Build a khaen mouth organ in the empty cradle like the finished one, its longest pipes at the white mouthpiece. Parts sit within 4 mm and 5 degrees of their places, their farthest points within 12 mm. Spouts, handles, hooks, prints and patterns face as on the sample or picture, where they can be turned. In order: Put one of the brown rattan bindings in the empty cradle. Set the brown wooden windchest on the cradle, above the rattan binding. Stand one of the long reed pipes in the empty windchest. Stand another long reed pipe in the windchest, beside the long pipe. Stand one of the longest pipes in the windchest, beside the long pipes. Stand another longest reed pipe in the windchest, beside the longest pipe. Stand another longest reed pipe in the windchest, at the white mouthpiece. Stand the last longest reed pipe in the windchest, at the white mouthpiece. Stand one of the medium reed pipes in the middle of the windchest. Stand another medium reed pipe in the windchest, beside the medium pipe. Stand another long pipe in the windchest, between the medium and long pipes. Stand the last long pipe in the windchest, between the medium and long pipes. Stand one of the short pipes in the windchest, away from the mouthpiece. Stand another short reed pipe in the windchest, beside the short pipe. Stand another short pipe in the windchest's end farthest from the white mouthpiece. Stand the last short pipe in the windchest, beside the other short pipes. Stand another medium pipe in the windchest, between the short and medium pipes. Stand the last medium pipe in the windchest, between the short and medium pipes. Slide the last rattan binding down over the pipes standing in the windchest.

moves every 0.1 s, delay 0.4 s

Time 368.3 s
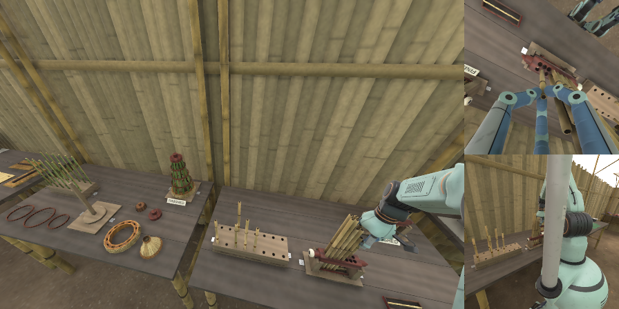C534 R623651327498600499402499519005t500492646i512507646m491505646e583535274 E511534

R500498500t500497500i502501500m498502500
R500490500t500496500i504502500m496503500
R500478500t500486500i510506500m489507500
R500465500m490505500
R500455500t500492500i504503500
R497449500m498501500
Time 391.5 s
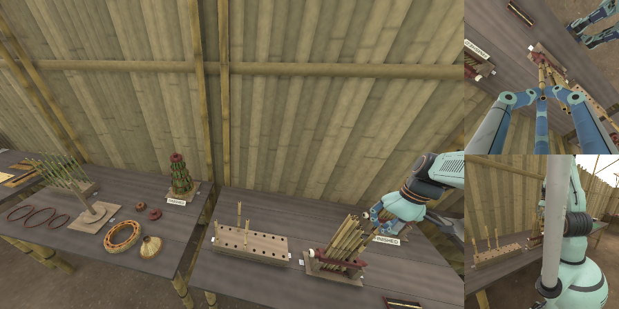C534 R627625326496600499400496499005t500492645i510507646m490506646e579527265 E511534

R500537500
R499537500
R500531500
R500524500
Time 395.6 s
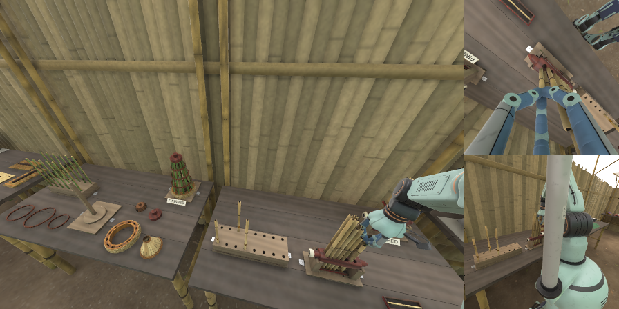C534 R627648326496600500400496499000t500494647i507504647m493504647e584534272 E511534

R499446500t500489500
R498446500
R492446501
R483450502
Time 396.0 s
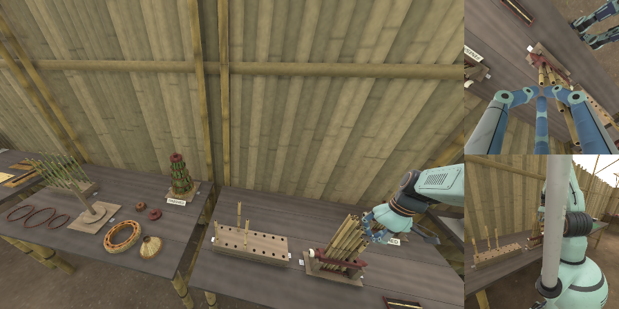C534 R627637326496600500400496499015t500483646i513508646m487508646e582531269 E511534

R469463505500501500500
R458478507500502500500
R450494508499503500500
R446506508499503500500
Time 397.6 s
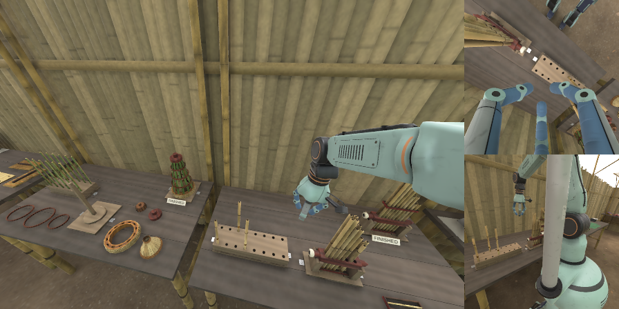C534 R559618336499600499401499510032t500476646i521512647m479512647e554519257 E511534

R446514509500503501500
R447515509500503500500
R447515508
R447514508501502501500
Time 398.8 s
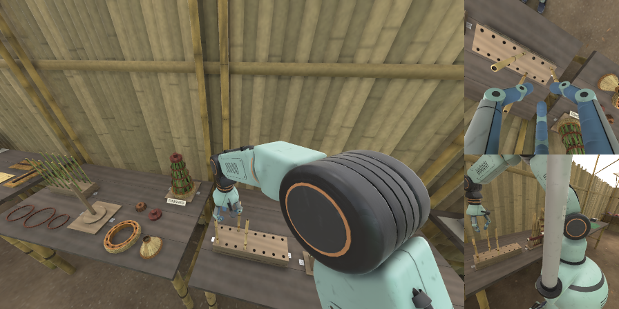C534 R487637348501600500403501523032t500476646i521512647m479512647e524536279 E511534

R500513500
hold
R501500500
hold
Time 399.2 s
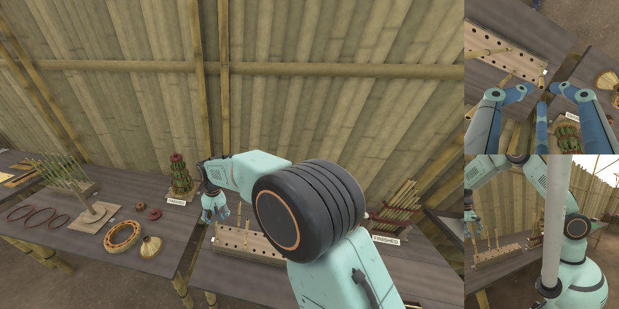C534 R480646349500600500403500524032t500476646i521512647m479512647e519541283 E511534

hold
hold
R500505500t500504501i495497500m505497500
R500510501
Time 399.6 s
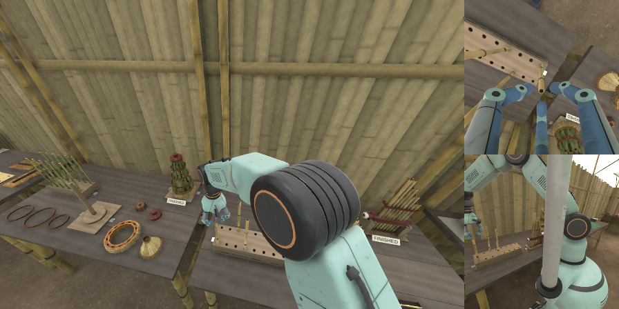C534 R480647349500600500403500524032t500476646i521512647m479512647e519542283 E511534

R500511501t500505500i495497500m505497500
R500509500t500506500i495497500m505497500
Rt500506500i495497500m505497500
R501501500t500505500i495497500m505497500
Rt500506500i494497500m505497500
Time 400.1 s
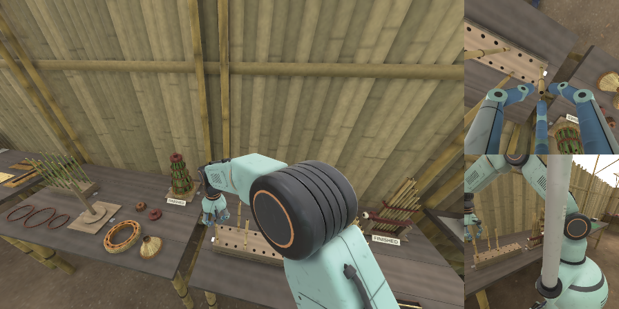C534 R480649349500600500403500524026t500478647i518510647m482510647e519543284 E511534

Rt500506500i494497500m505497500
Rt500502499i498499499m502499499
R499499500t500507495i490493493m511494493
R499492500t500514491i481488486m519489486
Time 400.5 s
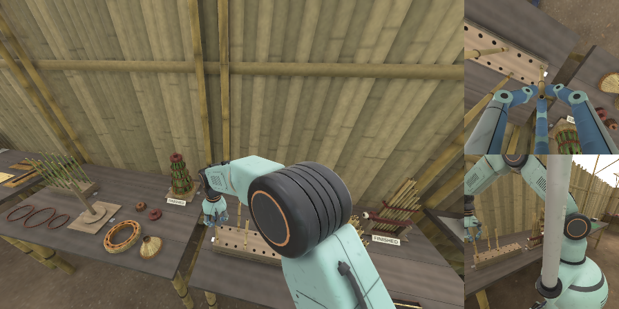C534 R480651349500600500403500524011t500486647i512507647m488507647e519543285 E511534

R500482500t500519488i475486481m524486481
R501468500t500519489i476487482m523486483
R501458499i477487483
R505455497t500518490
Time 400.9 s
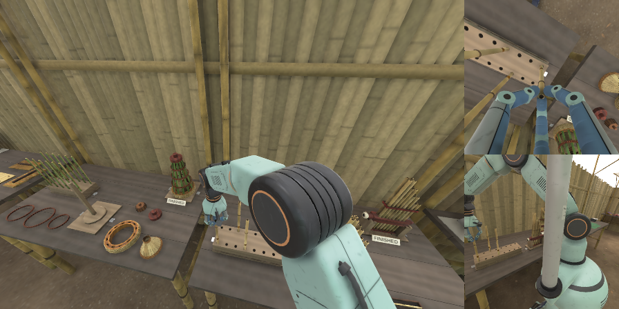C534 R480651349500600500403500524007t500488646i510505647m490506647e519543284 E511534

R512457494
R525466488500501500500
R536477483500502500500
R543486479500502499500
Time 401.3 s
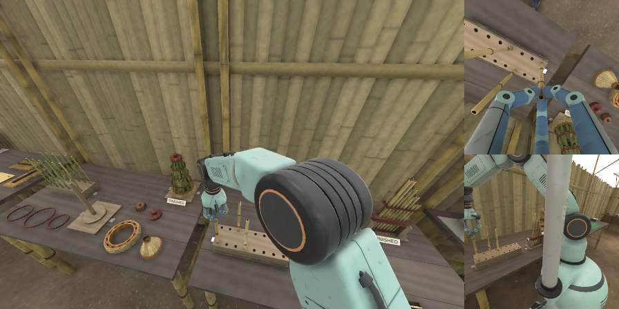C534 R481636349500600500403500524005t500489646i509505646m491506646e522537279 E511534

R546492477499502499500
R548495477499503500500
R550496479
R550495484500502499500
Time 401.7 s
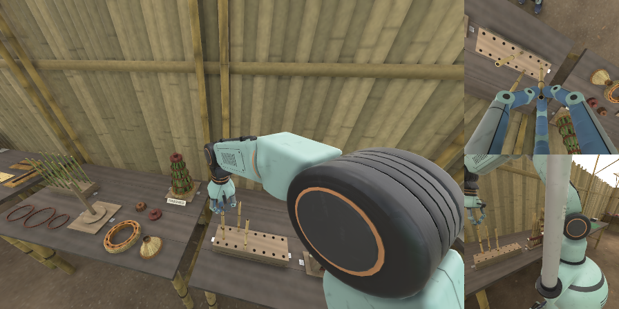C534 R490624344499600501403499526005t500489646i509505646m491506646e529529272 E511534

R552495488500502499500
R553495490499502499500
R553495491499502499500
R552496492500502499500
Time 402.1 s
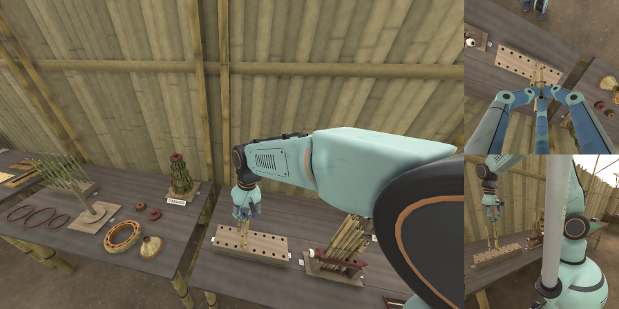C534 R514621334499600500404499529005t500489646i509505646m491506646e542519258 E511534

R552496492500502500500
R552495491500503500500
R553495492
R553495492500502499500
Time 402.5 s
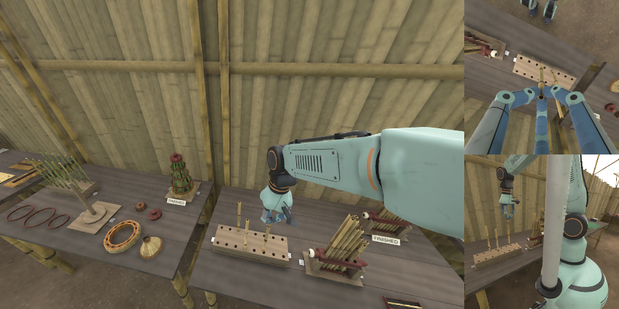C534 R534618329499600500405499532005t500489646i509505646m491506646e548517252 E511534

R552495492499502499500
R553495491499502499500
R553496491500502499500
R552498492500503499500
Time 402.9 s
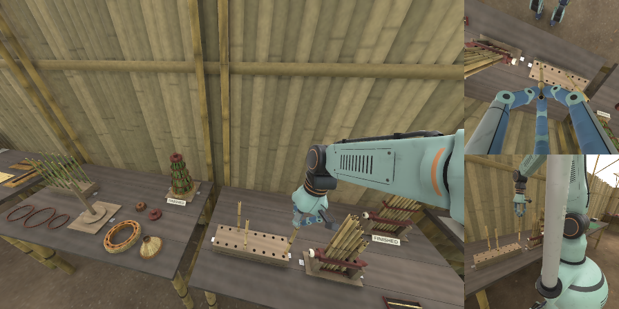C534 R560616325498600501406498535005t500489646i509505646m491506646e553515247 E511534

R552499492i476488483m522485484
R553500492500502499500
R553500492500502499500
R553500493500502499500
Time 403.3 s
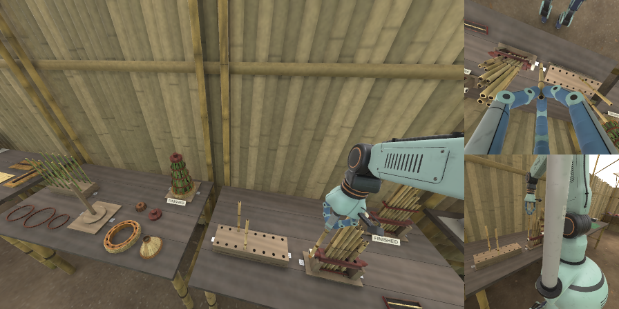C534 R583614321498600501408498538005t500489646i509505646m491506646e557515247 E511534

R550500495500502499500
R543500497500502499500
R533501499500502499500
R520506499
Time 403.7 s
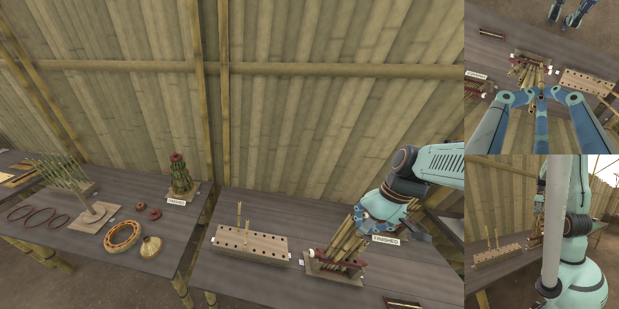C534 R603614318498600500409498541005t500489646i509505646m490505646e562517249 E511534

R510512498
R504516498
R501516499
R500509500500500499500
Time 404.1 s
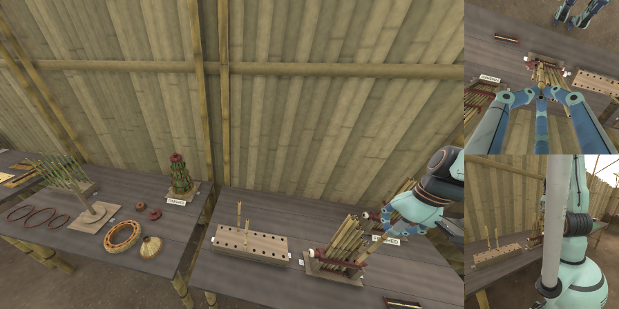C534 R622614316498600501410498544005t500489646i509505646m490505646e570520254 E511534

hold
hold
hold
hold
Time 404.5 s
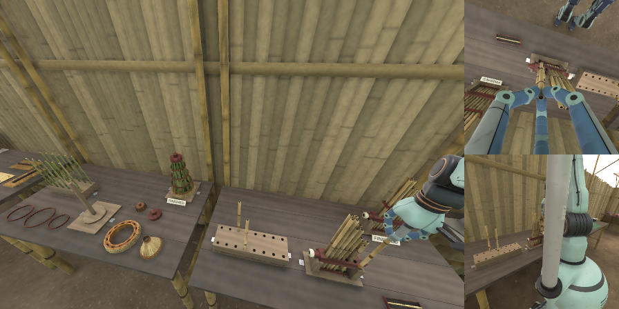C534 R625621315499600501410499544005t500489646i509505646m490505646e572521256 E511534

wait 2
R501501508
R502502515
R502503515i478487484m523485483
R502503512
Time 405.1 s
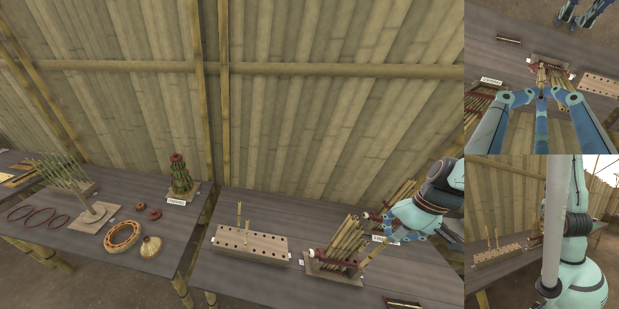C534 R625621315500600501410500544005t500489646i509505646m490505646e572521256 E511534

R501505506
R500506502
R500508500
R500508500
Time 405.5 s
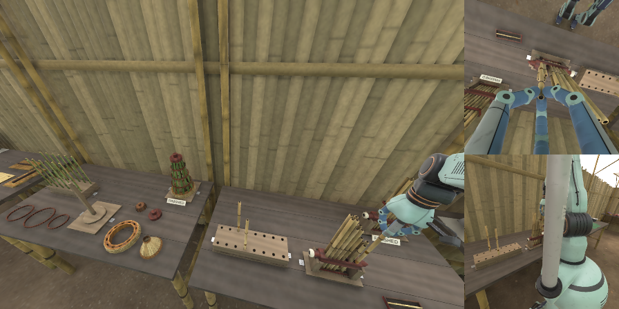C534 R625622320500600500410500544005t500488646i509505646m491505646e574523259 E511534

R500505500
hold
hold
R500512500
